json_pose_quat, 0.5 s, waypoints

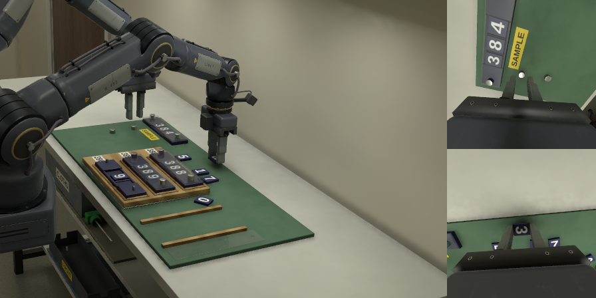R 627 21 37, 0 0 -100, -1 -100 0, 35. L 533 342 56, 0 0 -100, -98 -18 0, 24. Base. Camera -213 -1474 726, 46 81 -36, 88 -48 6
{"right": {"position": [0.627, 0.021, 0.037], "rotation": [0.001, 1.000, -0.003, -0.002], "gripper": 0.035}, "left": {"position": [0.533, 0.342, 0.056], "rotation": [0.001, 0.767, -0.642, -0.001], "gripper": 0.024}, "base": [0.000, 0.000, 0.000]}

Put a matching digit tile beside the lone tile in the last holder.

{"right": {"position": [0.540, 0.021, 0.075], "rotation": [0.002, 0.969, 0.247, -0.001], "gripper": 0.025}, "left": {"position": [0.532, 0.342, 0.056]}}
